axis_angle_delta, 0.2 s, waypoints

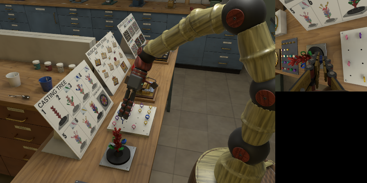R 508 -120 990, 25 47 -85, -2 -87 -49, 7. Base. Camera 281 589 1594, 19 -81 -55, -97 -23 0

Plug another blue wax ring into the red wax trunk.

position: -0.5 4.5 -0.6; rotation: 1.00 -0.01 0.00 9.2; gripper: 0.0
base: 0.0 0.0 0.0
